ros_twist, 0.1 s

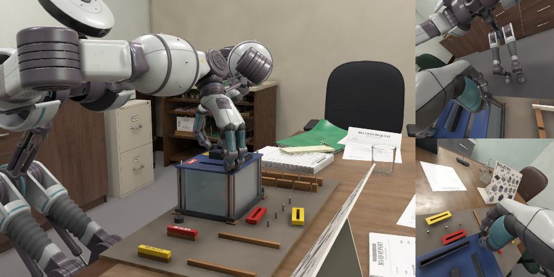R 725 -114 917, 0 0 -100, 67 -74 0, 18, tips 21 37 154, 34 75 154, 8 76 154. L 589 79 917, 0 0 -100, 86 51 0, 17, tips 23 -38 153, 34 -75 154, 9 -76 155. Base. Camera 1177 -1154 1223, -43 88 -21, 90 44 -1

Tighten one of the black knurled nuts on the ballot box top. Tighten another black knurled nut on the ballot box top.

right_twist: {linear: {x: 0.000, y: 0.006, z: -0.002}, angular: {x: 0.00, y: -0.01, z: 0.08}}
right_gripper: {position: 0.019}
right_thumb: {thumb_x: -0.002, thumb_y: -0.012, thumb_z: -0.006}
right_index: {index_x: 0.001, index_y: 0.020, index_z: 0.001}
right_middle: {middle_x: 0.000, middle_y: 0.018, middle_z: 0.001}
left_twist: {linear: {x: 0.000, y: 0.000, z: 0.000}, angular: {x: 0.00, y: 0.00, z: 0.00}}
left_gripper: {position: 0.018}
left_thumb: {thumb_x: 0.000, thumb_y: 0.000, thumb_z: 0.000}
left_index: {index_x: 0.002, index_y: -0.012, index_z: 0.002}
left_middle: {middle_x: 0.000, middle_y: -0.013, middle_z: 0.003}
cmd_vel: {linear: {x: 0.000, y: 0.000}, angular: {z: 0.00}}
